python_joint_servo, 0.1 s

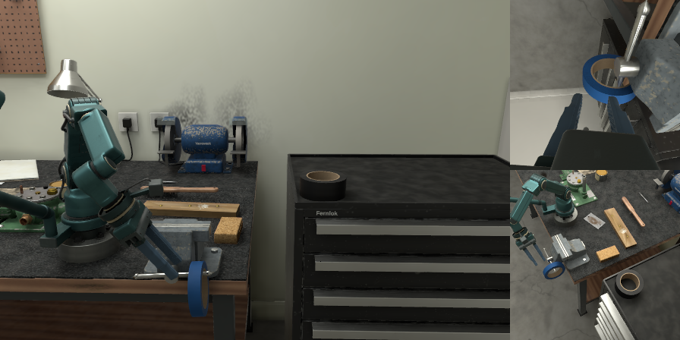R joints 54 37 79 39 62 106, 288 -233 95, 52 22 -82, -9 98 20, 33. Camera 521 -980 511, -9 96 -28, 100 10 0
arm.servo_j([0.944, 0.644, 1.379, 0.681, 1.074, 1.848])
arm.gripper.move(0.033)

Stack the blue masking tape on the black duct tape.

arm.servo_j([0.945, 0.693, 1.408, 0.709, 1.015, 1.790])
